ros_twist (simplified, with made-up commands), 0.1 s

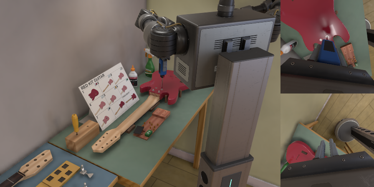R 389 -340 294, 0 0 -100, -100 1 0, 16. L 590 23 234, 0 1 -100, -100 1 0, 42. Base. Camera -876 678 951, 82 -28 -49, -33 -94 -1

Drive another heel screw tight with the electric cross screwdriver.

right_twist: {linear: {x: 0.000, y: 0.000, z: 0.000}, angular: {x: 0.00, y: 0.00, z: 0.00}}
right_gripper: {position: 0.015}
left_twist: {linear: {x: 0.001, y: 0.005, z: -0.008}, angular: {x: 0.00, y: 0.00, z: 0.00}}
left_gripper: {position: 0.032}
cmd_vel: {linear: {x: 0.000, y: 0.000}, angular: {z: 0.00}}
